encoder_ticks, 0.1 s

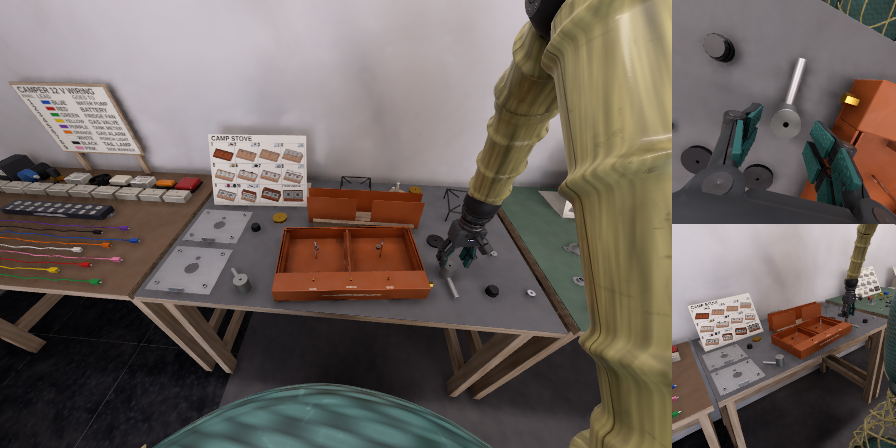R joints 134 -10 -9 109 30 -29 -41, 704 -229 81, 0 0 -100, -25 97 0, 64. Torso joints 679. Base. Head 13 43. Camera 131 19 693, 72 17 -68, 23 -97 0
3575,1929,1942,3293,2392,1719,1584,64,679,0,0,2048,2200,2533

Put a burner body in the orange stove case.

3566,1931,1946,3293,2394,1730,1584,64,679,0,0,2048,2200,2533
